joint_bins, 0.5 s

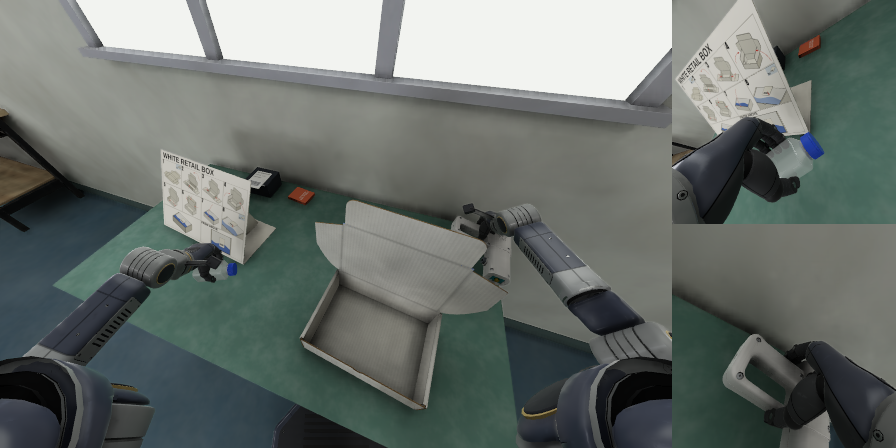R joints 65 63 -83 66 37 -52 41, 593 -487 854, 5 -2 -100, 86 -51 5, 74, tips 15 4 125, 24 93 125, 6 93 125, -10 42 56, -22 42 51. L joints 90 59 -100 103 42 -54 25, 460 364 855, 0 1 -100, -100 -7 -1, 43, tips 15 -17 124, 21 -75 125, 4 -75 125, -12 -74 122, -28 -73 109. Torso joints 592. Base. Head 0 48. Camera 112 0 1451, 67 0 -75, 0 -100 0

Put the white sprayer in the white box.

129 131 129 132 131 123 128 156 128 128 128 128 128 128 128 128 128 127 129 127 128 128 128 128 132 132 132 132 123 129 76 128 128 128 128 128 128 128 128 128 128 128 128 128 128 128 128 128 128 128 128 128
